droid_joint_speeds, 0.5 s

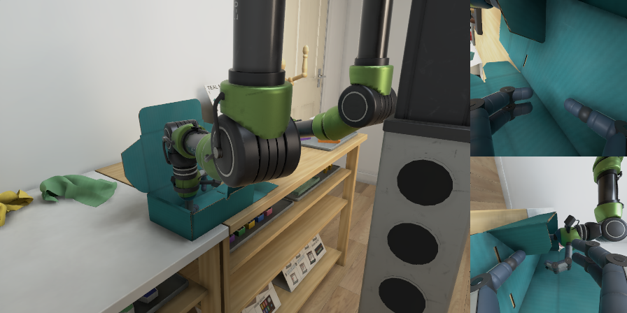R joints 18 -10 83 40 -88 -114, 361 -101 68, 3 99 -13, 0 13 99, 70, tips 0 -44 144, 12 43 145, -12 43 145. L joints -26 -5 91 1 -83 -37, 431 -16 24, 31 -60 -74, -33 66 -67, 41, tips 0 30 129, 12 -29 131, -12 -29 130. Torso joints 757. Base. Camera -161 576 436, 58 -75 -32, -79 -61 -1

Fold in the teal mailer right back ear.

[0.52, 0.22, -0.30, 0.19, 0.07, -0.58, 0.45, 0.000, 0.003, 0.000, 0.000, 0.000, 0.000, 0.000, 0.000, 0.000, 0.00, 0.00, 0.00, 0.00, 0.00, 0.00, 0.53, 0.000, 0.000, 0.000, 0.000, 0.000, 0.000, 0.000, 0.000, 0.000, 0.000, 0.000, 0.000, 0.000]
